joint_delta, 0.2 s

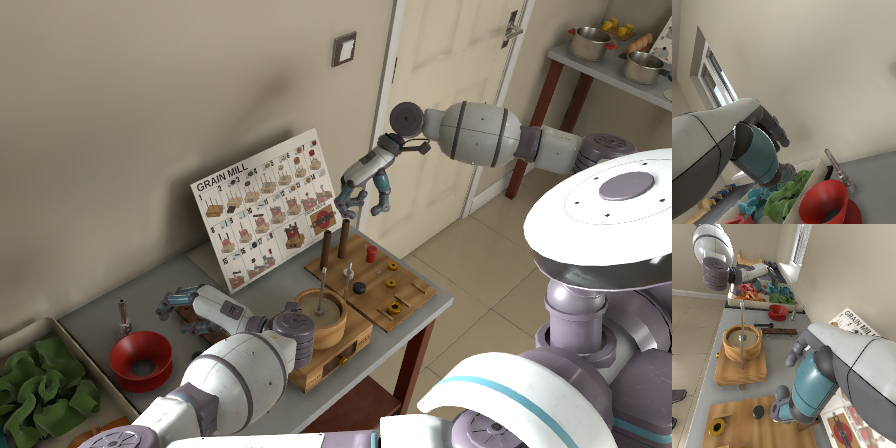R joints 93 63 -77 92 117 -66 -36, 677 -300 1003, -26 14 -95, 48 88 0, 22, tips 24 28 134, 25 87 136, 9 54 93. L joints 90 42 -103 117 -17 -108 108, 726 199 969, 66 37 -65, -57 -32 -76, 32, tips 21 -32 154, 30 -84 155, 6 -85 154. Torso joints 496. Base. Camera -22 675 1992, 47 -59 -65, -72 -69 11

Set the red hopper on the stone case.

R500500500500500500500501t500500500i500500500m500500500 L472488485457475510530501i500500500 B500500500
